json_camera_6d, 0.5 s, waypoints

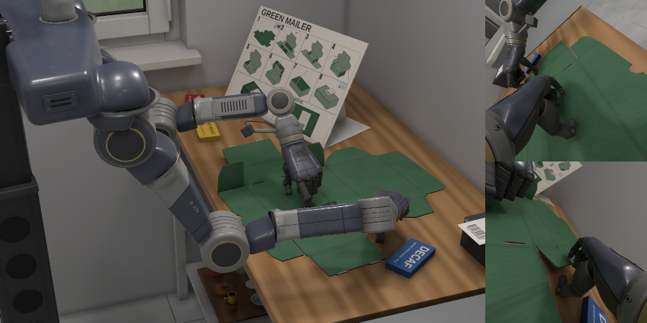R 317 143 1672, 20 62 76, 29 -78 56, 27, tips 16 18 106, 16 76 107, 6 43 74, -10 40 66, -21 39 59. L 127 94 1763, 1 86 51, -43 -45 78, 40, tips 15 -9 115, 15 -84 116, 6 -44 74, -10 -40 66, -21 -39 60. Base. Camera 1769, 0 -87 -50
{"right": {"position": [0.317, 0.143, 1.672], "rotation": [-0.937, -0.105, 0.332, 0.286, -0.776, 0.562], "gripper": 0.027, "thumb": [0.016, 0.018, 0.106], "index": [0.016, 0.076, 0.107], "middle": [0.006, 0.043, 0.074], "ring": [-0.010, 0.040, 0.066], "little": [-0.021, 0.039, 0.059]}, "left": {"position": [0.127, 0.094, 1.763], "rotation": [-0.905, 0.227, -0.360, -0.425, -0.453, 0.784], "gripper": 0.040, "thumb": [0.015, -0.009, 0.115], "index": [0.015, -0.084, 0.116], "middle": [0.006, -0.044, 0.074], "ring": [-0.010, -0.040, 0.066], "little": [-0.021, -0.039, 0.060]}, "base": [0.000, 0.000, 0.000]}

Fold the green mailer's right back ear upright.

{"right": {"position": [0.307, 0.117, 1.687], "rotation": [-0.937, -0.108, 0.332, 0.293, -0.763, 0.576], "gripper": 0.028, "thumb": [0.016, 0.017, 0.106], "index": [0.016, 0.076, 0.108], "middle": [0.006, 0.043, 0.074], "ring": [-0.010, 0.040, 0.065], "little": [-0.021, 0.039, 0.059]}, "left": {"position": [0.127, 0.105, 1.769], "rotation": [-0.905, 0.218, -0.366, -0.426, -0.450, 0.785], "gripper": 0.038, "thumb": [0.014, -0.012, 0.117], "index": [0.014, -0.086, 0.117], "middle": [0.006, -0.044, 0.074], "ring": [-0.010, -0.040, 0.066], "little": [-0.021, -0.039, 0.060]}, "base": [0.000, 0.000, 0.000]}
